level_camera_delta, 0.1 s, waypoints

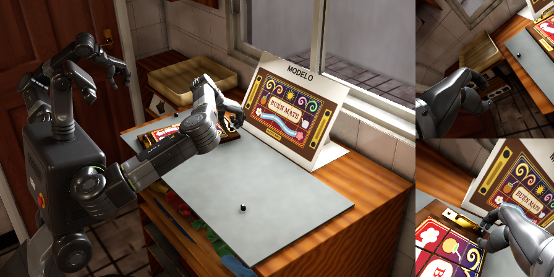R 29 880 1430, 0 100 0, 92 0 39, 29, tips 15 25 124, 24 69 125, 6 69 125, -10 40 65, -21 39 59. L -406 777 1631, 0 100 0, -78 0 -63, 29, tips 15 -25 124, 23 -68 125, 7 -69 125, -10 -40 66, -22 -39 59. Base. Camera 1811, -4 54 84, 100 7 0

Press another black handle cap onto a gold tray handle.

R500500501500500500501t500501500i500500500m500500500r500500501l500501500 L500500500500501500501t500500500i500500500m500500500r500500500l500500499 B500501500
